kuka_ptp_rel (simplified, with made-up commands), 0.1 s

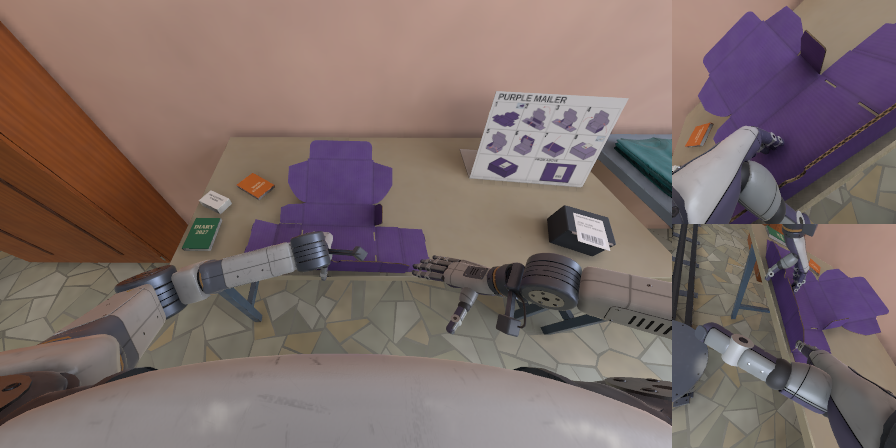R joints 14 93 -54 137 56 -33 9, 302 -288 839, -10 -10 -99, 68 72 -14, 96, tips 123 19 41, 27 144 96, 5 154 102, -18 145 98, -39 125 83. L joints 38 27 -73 118 15 -92 72, 423 32 802, -10 1 -100, -99 6 10, 96, tips 15 9 123, 21 -104 125, 4 -107 125, -12 -106 121, -28 -103 103. Torso joints 701. Base. Head 0 54. Camera 121 0 1403, 58 0 -81, 0 -100 0

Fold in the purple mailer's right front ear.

R: PTP_REL {A1 0.06, A2 -2.31, A3 -0.03, A4 -0.03, A5 -1.91, A6 -1.98, A7 1.37}
R: GRIP(95.6)
L: PTP_REL {A1 0.01, A2 -0.01, A3 0.01, A4 -0.05, A5 0.03, A6 0.02, A7 -0.02}
L: GRIP(95.6)
